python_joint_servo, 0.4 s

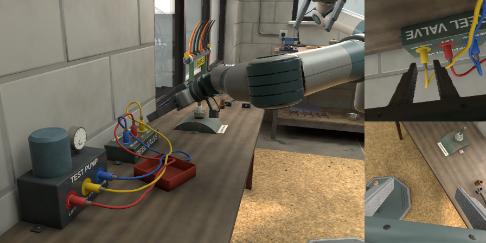R joints 102 33 -41 134 -62 94 38, 358 -53 382, 14 49 -86, 97 -26 1, 128. L joints 77 85 -89 127 23 -60 81, 624 532 107, 81 24 -54, -28 96 1, 34. Torso joints 634. Camera -134 1295 438, 61 -73 -31, -76 -64 1
right.servo_j([1.773, 0.569, -0.724, 2.344, -1.074, 1.643, 0.661])
right.gripper.move(0.128)
left.servo_j([1.341, 1.475, -1.561, 2.216, 0.403, -1.045, 1.410])
left.gripper.move(0.034)
torso.move(0.634)

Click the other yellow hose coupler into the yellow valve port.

right.servo_j([1.771, 0.570, -0.724, 2.346, -1.076, 1.642, 0.661])
left.servo_j([1.598, 1.446, -1.447, 2.224, 0.994, -1.388, 1.083])
left.gripper.move(0.072)
